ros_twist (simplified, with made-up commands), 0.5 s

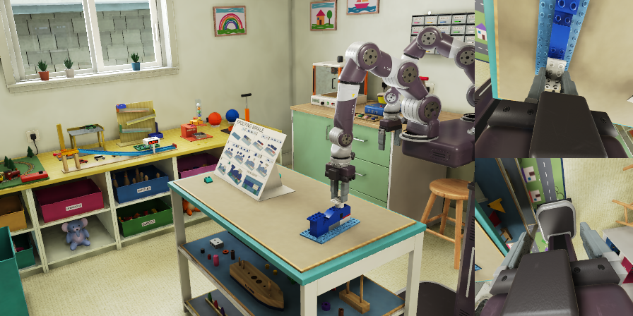R 349 -21 164, 0 0 -100, 0 -100 0, 94. L 145 490 117, 1 0 -100, 99 15 1, 31. Base. Camera -860 1507 731, 82 -49 -31, -53 -85 -5

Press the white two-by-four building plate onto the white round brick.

right_twist: {linear: {x: 0.000, y: 0.000, z: 0.000}, angular: {x: 0.00, y: 0.00, z: 0.00}}
right_gripper: {position: 0.094}
left_twist: {linear: {x: 0.000, y: -0.002, z: 0.008}, angular: {x: 0.00, y: 0.00, z: 0.00}}
left_gripper: {position: 0.021}
cmd_vel: {linear: {x: 0.000, y: 0.000}, angular: {z: 0.000}}
